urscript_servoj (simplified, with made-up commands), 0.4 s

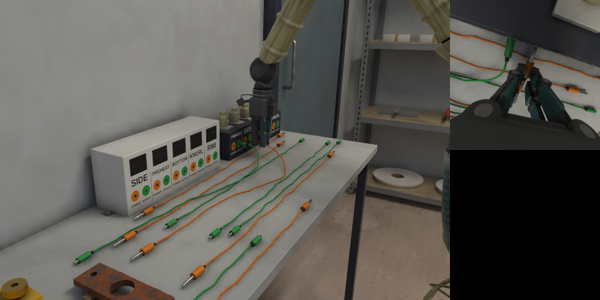R joints 145 11 -15 114 -1 -28 -1, 652 -414 56, 2 -1 -100, -28 -96 1, 12. Torso joints 541. Camera 423 799 433, 26 -91 -32, -96 -28 -1
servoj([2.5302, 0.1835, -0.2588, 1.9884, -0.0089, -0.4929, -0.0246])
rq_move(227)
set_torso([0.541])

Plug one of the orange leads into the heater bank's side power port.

servoj([2.5150, 0.1866, -0.2553, 1.9577, -0.0080, -0.5095, -0.0241])
rq_move(255)
